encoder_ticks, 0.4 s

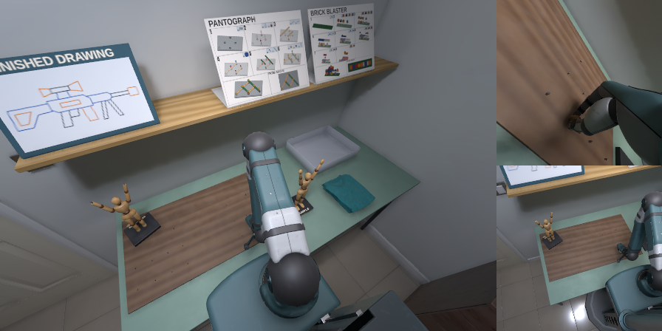R joints 16 68 138 -65 -20, 369 -85 29, 0 -22 -98, 100 0 0, 1, tips 15 36 125, 15 60 126, 6 43 74. Torso joints 755. Base. Head -28 47. Camera 11 136 947, 61 -32 -73, -46 -89 0
2229,2824,3623,1305,1819,1,15,36,125,15,60,126,6,43,74,755,0,0,2048,1735,2581

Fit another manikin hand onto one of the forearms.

2234,2822,3622,1313,1846,0,15,42,123,17,54,124,6,43,70,755,0,0,2048,1735,2581
